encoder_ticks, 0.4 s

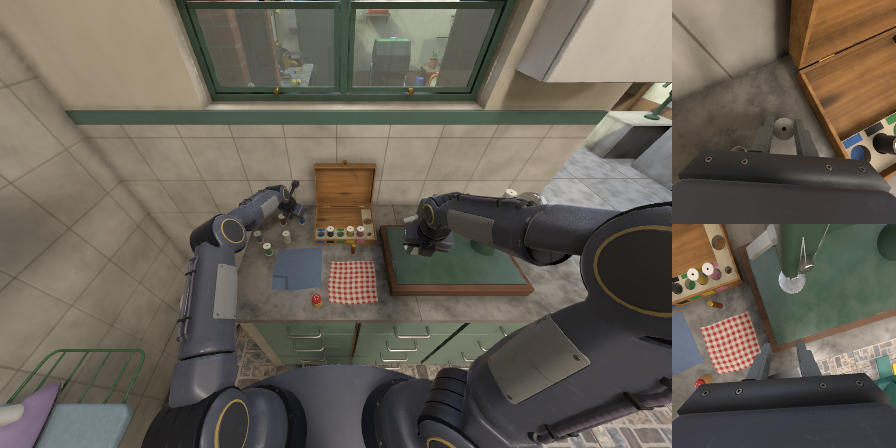R joints -44 14 -47 115 -19 41 25, 435 -255 210, 25 -7 -97, -26 -96 0, 35. L joints 4 76 13 38 -20 42 -28, 769 123 44, 42 -27 -86, -54 -84 0, 29. Torso joints 586. Base. Camera 54 -3 740, 69 -3 -73, -4 -100 0
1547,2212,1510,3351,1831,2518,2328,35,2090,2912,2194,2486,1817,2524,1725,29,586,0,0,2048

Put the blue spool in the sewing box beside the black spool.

1547,2212,1510,3351,1831,2518,2328,35,2087,2900,2193,2491,1818,2531,1729,0,586,0,0,2048
